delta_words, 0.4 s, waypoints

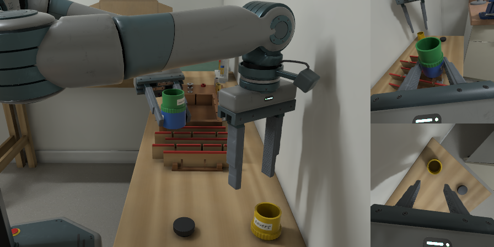R 121 338 523, 1 100 -2, -86 0 -50, 67. L -28 335 771, 31 41 -86, -94 0 -34, 58. Base. Camera 427, 0 41 91, 100 0 0

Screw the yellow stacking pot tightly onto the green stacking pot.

R right 25 down 17 near 42 tipnear 1 ccw 41 tipright 1 L right 0 close 6 B500500500
